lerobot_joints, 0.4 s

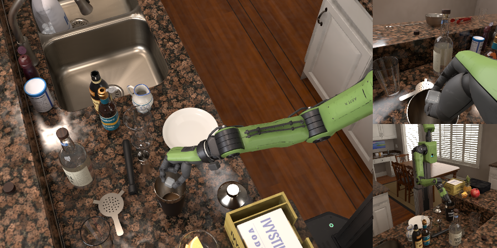R joints 18 16 91 -58 61, 647 -283 1111, 48 28 -83, 65 -75 12, 10, tips 15 29 124, 16 63 125, 7 45 63, -10 42 56. Torso joints 945. Camera 788 259 2318, -18 -50 -85, -93 36 -1
{"j1.pos": 18.2, "j2.pos": 15.7, "j3.pos": 91.0, "j4.pos": -57.6, "j5.pos": 60.6, "grip.pos": 10, "thumb_x.pos": 15.2, "thumb_y.pos": 28.9, "thumb_z.pos": 123.9, "index_x.pos": 15.7, "index_y.pos": 62.6, "index_z.pos": 125.0, "middle_x.pos": 6.7, "middle_y.pos": 44.5, "middle_z.pos": 63.2, "ring_x.pos": -10.0, "ring_y.pos": 42.3, "ring_z.pos": 56.2, "t1.pos": 945.0}

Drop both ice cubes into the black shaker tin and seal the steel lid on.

{"j1.pos": 18.1, "j2.pos": 15.7, "j3.pos": 91.1, "j4.pos": -57.7, "j5.pos": 60.7, "grip.pos": 47, "thumb_x.pos": 15.0, "thumb_y.pos": 6.3, "thumb_z.pos": 126.5, "index_x.pos": 19.0, "index_y.pos": 92.5, "index_z.pos": 127.3, "middle_x.pos": 4.1, "middle_y.pos": 66.3, "middle_z.pos": 112.3, "ring_x.pos": -10.0, "ring_y.pos": 40.9, "ring_z.pos": 60.3, "t1.pos": 945.0}
